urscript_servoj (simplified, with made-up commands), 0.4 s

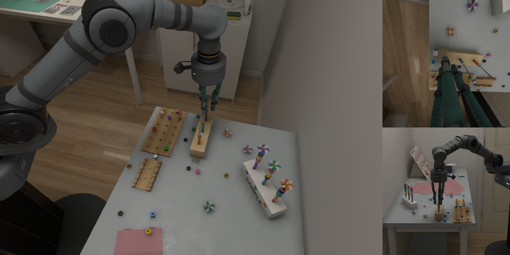R joints -2 -14 50 58 -24 82 -33, 688 137 111, 5 1 -100, 43 -90 2, 26. Torso joints 692. Base. Camera 536 -385 647, 12 63 -77, 99 -17 1
servoj([-0.0333, -0.2444, 0.8768, 1.0141, -0.4166, 1.4256, -0.5682])
rq_move(204)
set_torso([0.692])
set_base([0.000, 0.000, 0.0000])

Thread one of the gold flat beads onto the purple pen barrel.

servoj([-0.0558, -0.2416, 0.8446, 0.9803, -0.4530, 1.5174, -0.6191])
